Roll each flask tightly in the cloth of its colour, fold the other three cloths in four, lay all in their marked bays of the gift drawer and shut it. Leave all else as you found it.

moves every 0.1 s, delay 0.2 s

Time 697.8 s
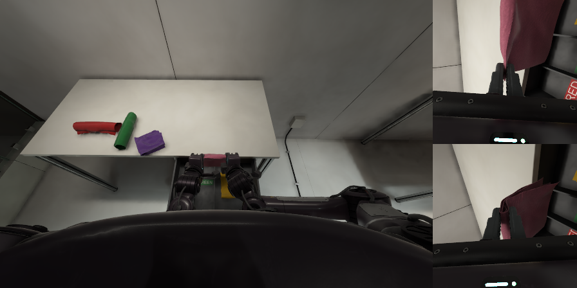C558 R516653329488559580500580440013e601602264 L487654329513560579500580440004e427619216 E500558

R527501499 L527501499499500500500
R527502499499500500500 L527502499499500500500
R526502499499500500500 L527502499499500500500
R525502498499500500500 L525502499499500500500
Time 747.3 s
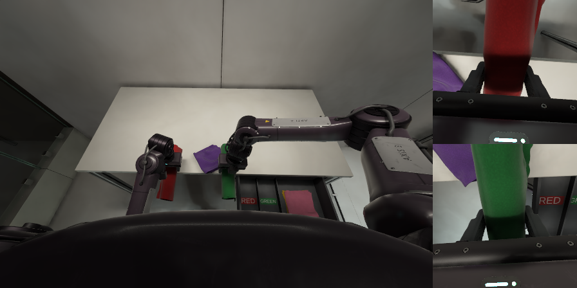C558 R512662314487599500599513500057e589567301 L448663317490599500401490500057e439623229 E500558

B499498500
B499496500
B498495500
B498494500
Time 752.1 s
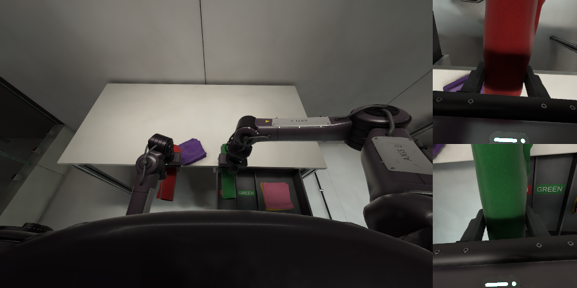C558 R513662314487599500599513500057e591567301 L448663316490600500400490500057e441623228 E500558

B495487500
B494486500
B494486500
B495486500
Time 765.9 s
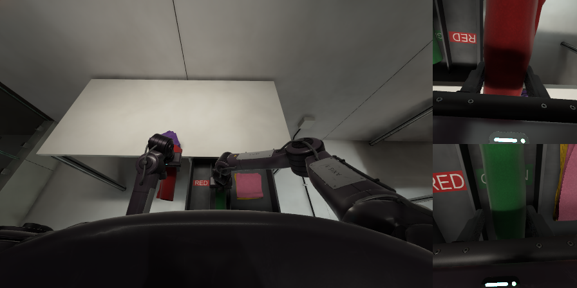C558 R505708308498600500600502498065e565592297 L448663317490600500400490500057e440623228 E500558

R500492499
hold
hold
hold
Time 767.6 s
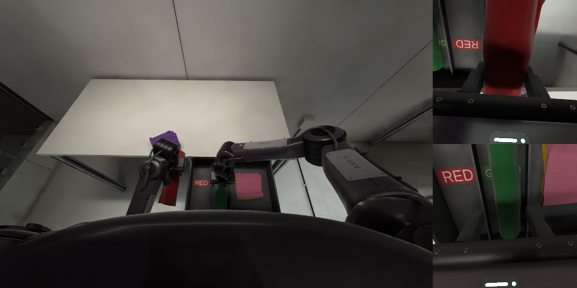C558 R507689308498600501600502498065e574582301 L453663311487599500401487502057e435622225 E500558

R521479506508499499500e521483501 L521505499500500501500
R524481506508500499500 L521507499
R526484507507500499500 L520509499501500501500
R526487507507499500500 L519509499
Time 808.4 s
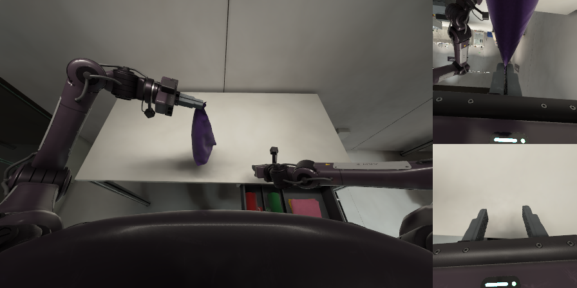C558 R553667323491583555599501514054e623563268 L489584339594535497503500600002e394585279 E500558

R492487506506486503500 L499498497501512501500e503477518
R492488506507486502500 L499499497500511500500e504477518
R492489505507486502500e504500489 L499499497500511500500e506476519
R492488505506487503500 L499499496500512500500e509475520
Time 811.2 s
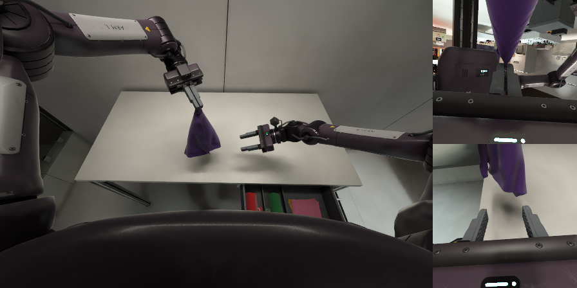C558 R527641339409541500501500600054e615560280 L487582334546537420587500550002e429522305 E500558

R499499498
hold
hold
hold
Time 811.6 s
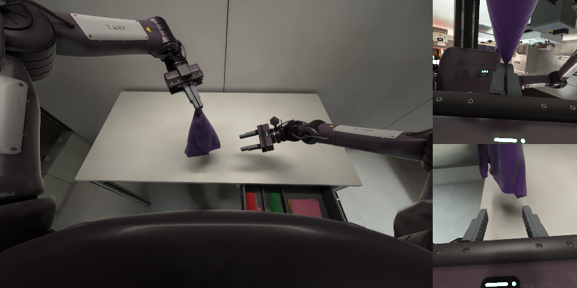C558 R527641339409541500500500600054e615560280 L488582334546537420587500550002e429522305 E500558

hold
hold
hold
L498499498
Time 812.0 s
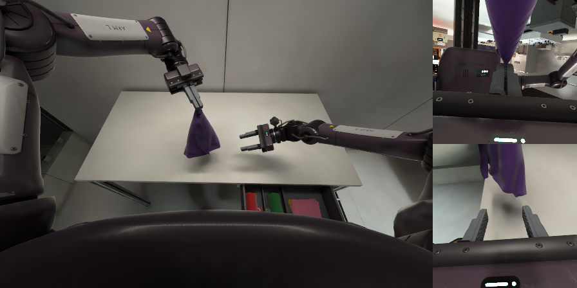C558 R527641339409541500500500600054e615560280 L488582334546537420587500550002e429522305 E500558

hold
hold
hold
hold
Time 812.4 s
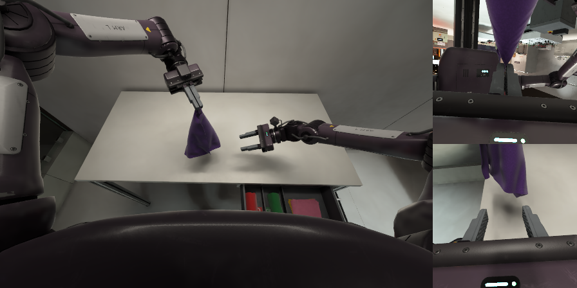C558 R527641339409541500501500600054e615560280 L487582334546537420587500550002e429522305 E500558

hold
hold
hold
hold
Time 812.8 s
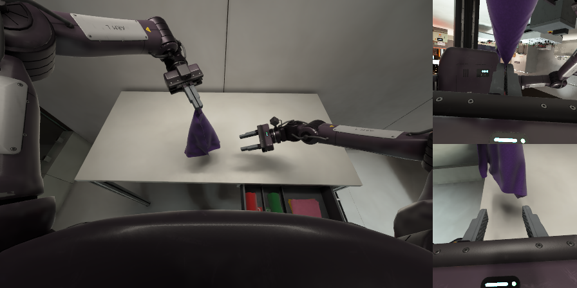C558 R527641339409541501501500600054e616560280 L487582334546537420587500550002e429522305 E500558

hold
hold
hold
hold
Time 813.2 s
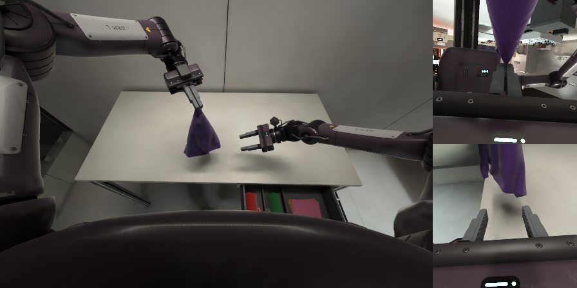C558 R527641339409541501501500600054e616560280 L487582334546537420587500550002e429522305 E500558

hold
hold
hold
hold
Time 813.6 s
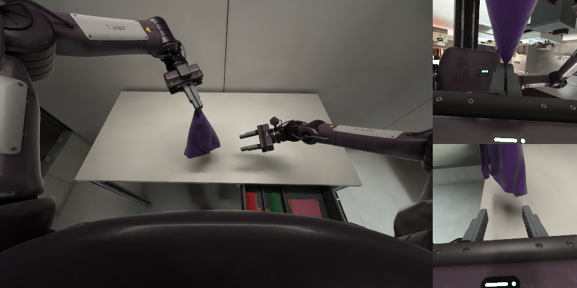C558 R527641339409541500501500600054e616560280 L487582334546537420587500550002e429522305 E500558

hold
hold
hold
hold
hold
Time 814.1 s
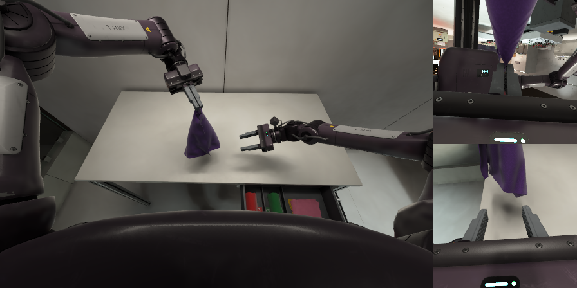C558 R527641339409541500501500600054e616560280 L487582334546537420587500550002e429522305 E500558

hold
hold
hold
R498499498500501500480
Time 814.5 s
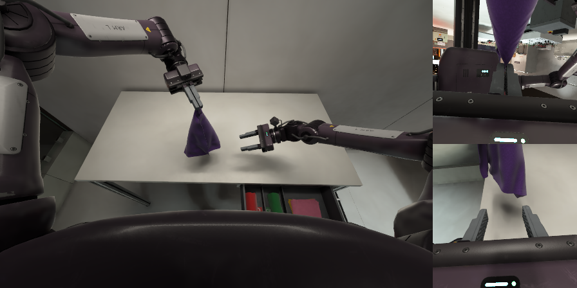C558 R527641339409541500501500600054e616560280 L487582334546537420587500550002e429522305 E500558

R496499496500502501500
R493498492500504502500
R491498489500507502500
R488498487501509502500
R485497485501510503500
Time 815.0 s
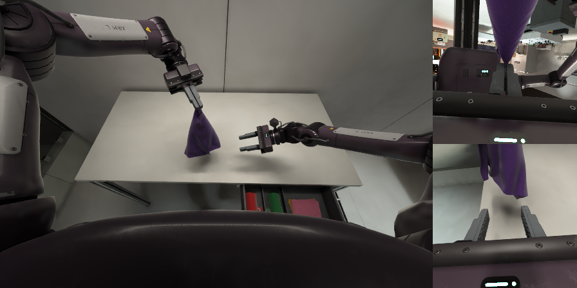C558 R525641337408539505505500600036e618561276 L487582334546537420587500550002e429522305 E500558

R484497485501511504500
R484498486501512504500
R483498487501512504500
R483498487501512504500
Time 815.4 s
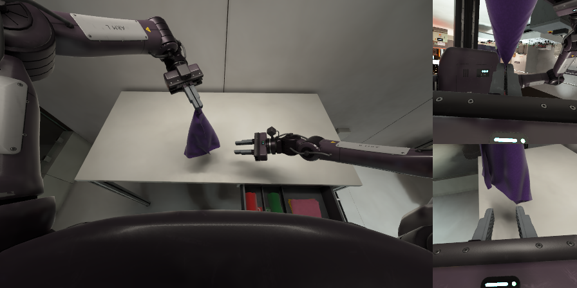C558 R519640331408534520521500598034e620564271 L487582334546537420587500550002e429522305 E500558

R483498488501512503500
R482498489501512503500
R481499489502512504500
R482500490502512503500
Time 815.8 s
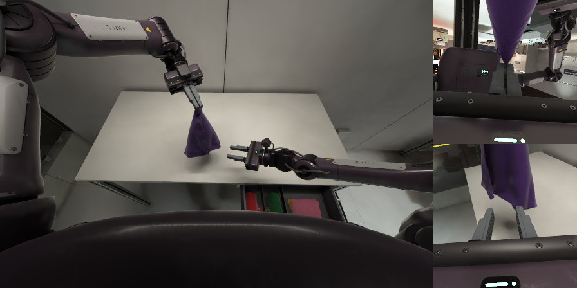C558 R512639326412529537539500592034e620569268 L487582334546537420587500550002e429522306 E500558

R482501491502512503500
R482501492502511503500
R484501494501510502500
R487500495501508501500e488516507
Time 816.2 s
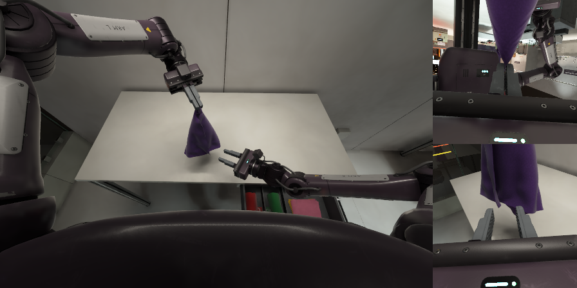C558 R504640322419523554555500583034e616578269 L487582334546537420587500550002e429522306 E500558

R492500496501505501500
R495500498501503501500
hold
R499500498
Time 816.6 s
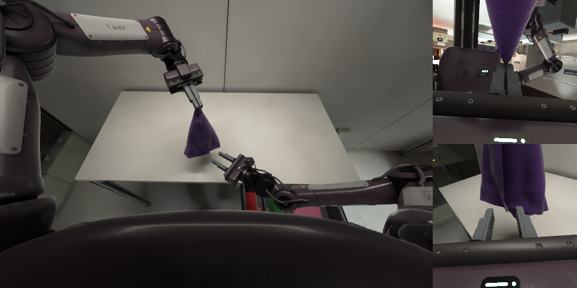C558 R499640321425521562564500577034e613583270 L487582334546537420587500550002e429522306 E500558

hold
hold
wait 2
R498500500
R497500501
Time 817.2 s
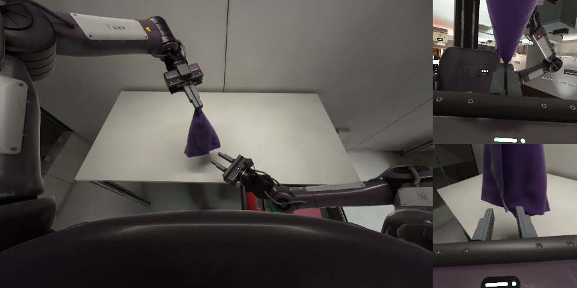C558 R499640321425521563564500577034e613583270 L487582334546537420587500550002e429522306 E500558

R494501503
R492501505
R490502507
R488503508
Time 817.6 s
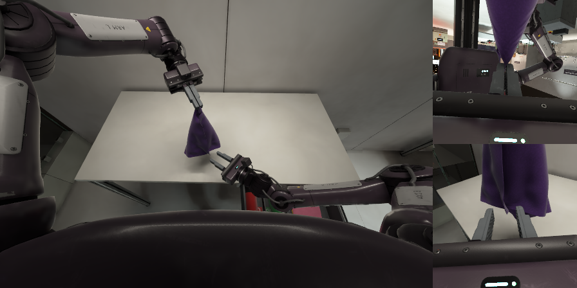C558 R497641323425521563564500577034e611585272 L487582334546537420587500550002e429522306 E500558

R487503509
R487502509
R489502507
R492502505
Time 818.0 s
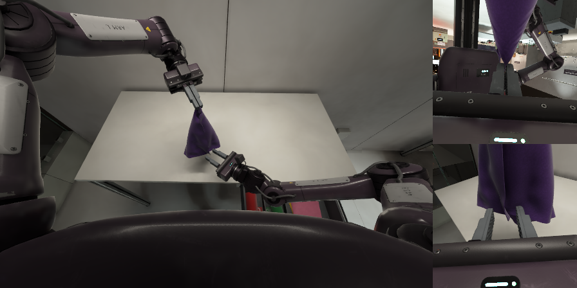C558 R491642327425521563564500577034e607588275 L487582334546537420587500550002e429522305 E500558

R495501503
R497500501
R498500500500501500500
hold
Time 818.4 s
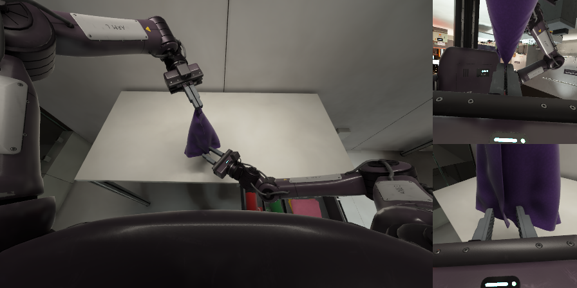C558 R489643329425521563564500577034e604589277 L487582334546537420587500550002e429522305 E500558

hold
hold
R500499499500500500493
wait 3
R499499498500500500493
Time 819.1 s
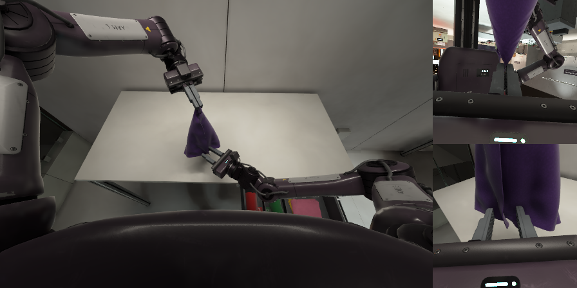C558 R489643330425521563565500576028e604589277 L487582334546537420587500550002e429522305 E500558

hold
R500500499500500500493
R500500499
R500499499501500500495
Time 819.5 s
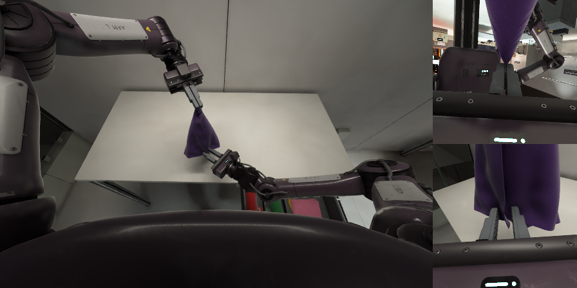C558 R489643329425521563565500576014e604589277 L487582334546537420587500550002e429522305 E500558

hold
R499500498500500500497
hold
hold
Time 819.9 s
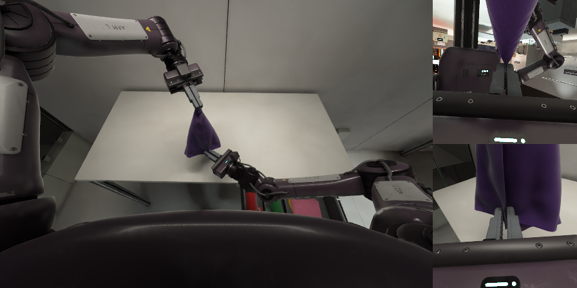C558 R489643330425520563565500576002e604589277 L487582334546537420587500550002e429522305 E500558

R500499499
R500499499500500500497
hold
hold
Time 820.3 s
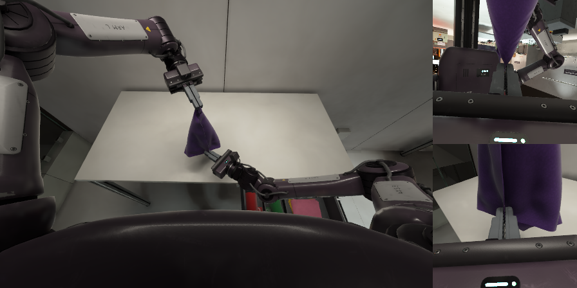C558 R489643329425521563565500576002e604589277 L487582334546537420587500550002e429522305 E500558

R501499499500498498504 L499499497500499500500e495503500
R503499500500497497500 L498499496500497500500e488503498
R506499500501495496500 L496499496500494500500e482504497
R509498500501493494500 L495500496500490500500e478505495
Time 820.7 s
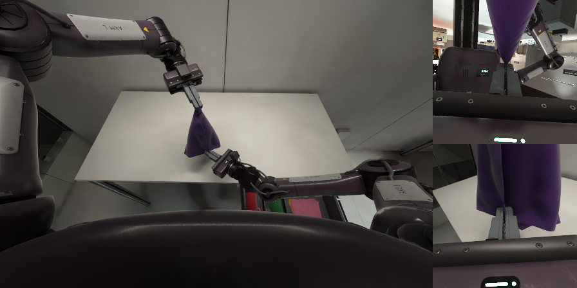C558 R489643330424522562563499578002e605588277 L487582333548537421586500552002e426522305 E500558

R511497500501491491500 L495500495501486500500
R514496500501489489500 L494500494501484500500
R515495500501487488500 L493500494500483500500
R515495501501487488500 L493500494500483499500
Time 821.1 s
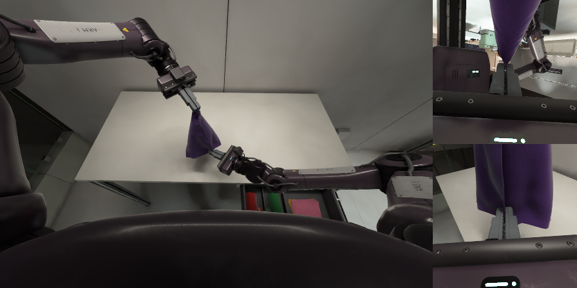C558 R495642330420531552552490585002e611578278 L485583332562538432574500568002e411525300 E500558

R515495500501487488500 L493500495500483499500
R515494500502487488500 L493501496500483500500
R514493500502487488500 L493501496500483500500
R514492499501488488500 L494501497500482500500
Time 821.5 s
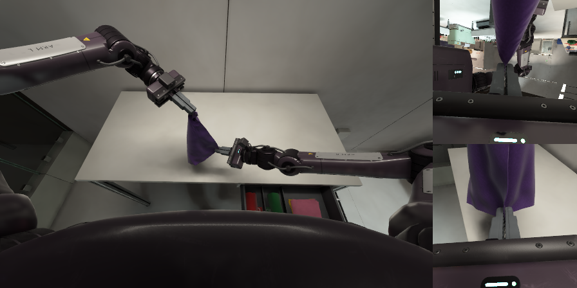C558 R502640331419545537531480593002e616567278 L482583330578538450553500584002e392537290 E500558

R515492498501488488500 L494501498500482500500
R514492498501488488500 L494501498500482500500
R513492499502490489500 L495501499500482500500
R512492499503493490500e498483505 L495501500499483500500
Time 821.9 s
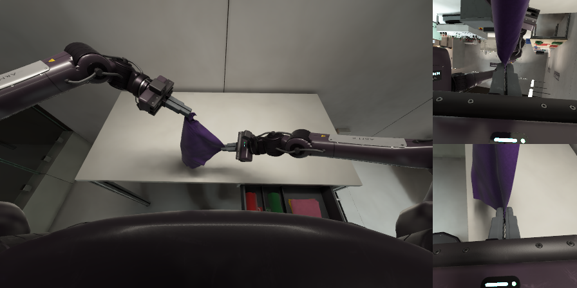C558 R508637331423559523509475596002e618558278 L480584330589538474528500596002e379546276 E500558

R510493499504497491500 L494502500497483501500
R509493500506501492500 L494502500495483502500
R509493501507503493500 L494503499495483501500
R508492501507503494500 L494504499495483501500
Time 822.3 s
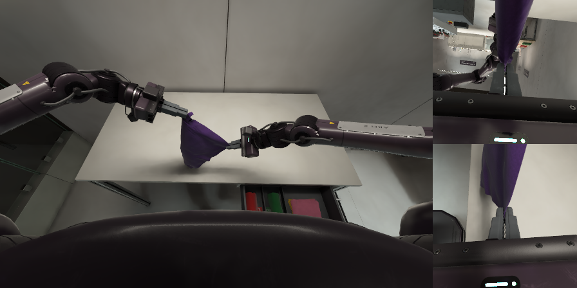C558 R513634331431568523501468595002e619552278 L477585331592539496502505600002e373549263 E500558

R508492500506503494500 L494504500495483502500
R509491500506503493500 L494505500495484502500
R508490501507503493500 L494506501495484502500
R507491501507503493500 L494506501495483502500
